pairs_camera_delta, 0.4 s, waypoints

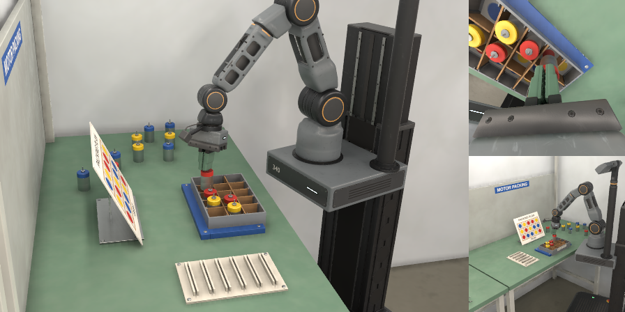R -80 25 1571, -11 96 25, -90 -20 39, 2. Base. Camera 770, 3 -92 -40

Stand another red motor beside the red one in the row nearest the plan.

position x=-1 y=+33 z=+14 rotation rx=+0.0 ry=-0.1 rz=+0.0 grip=-2 | base forward=+0 left=+0 turn_left=-0.1
